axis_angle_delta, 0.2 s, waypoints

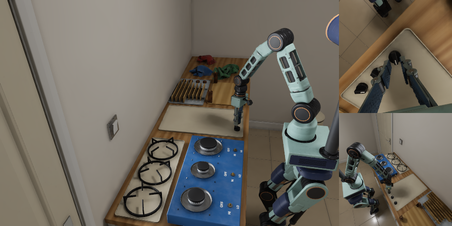R 349 -227 922, 1 0 -100, 47 88 1, 25. Base. Camera 339 1294 1886, 24 -82 -51, -97 -25 -5

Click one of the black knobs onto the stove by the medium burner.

position: -0.1 -0.1 0.0; rotation: 0.25 -0.21 -0.95 0.3
base: 0.0 0.0 0.0
